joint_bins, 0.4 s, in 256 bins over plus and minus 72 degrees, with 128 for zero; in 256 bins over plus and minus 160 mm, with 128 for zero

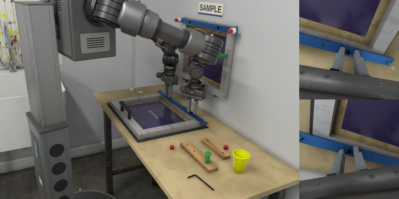R joints 67 28 -92 78 -73 -17 119, 529 -233 48, 0 0 -100, -33 94 0, 22. L joints 77 -13 -122 43 -60 11 -35, 574 4 48, 0 0 -100, 13 99 0, 22. Torso joints 877. Base. Camera -388 -1095 602, 56 74 -37, 81 -59 3

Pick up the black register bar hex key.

132 128 123 131 129 131 132 50 130 129 129 131 127 127 129 51 128 128 128 128
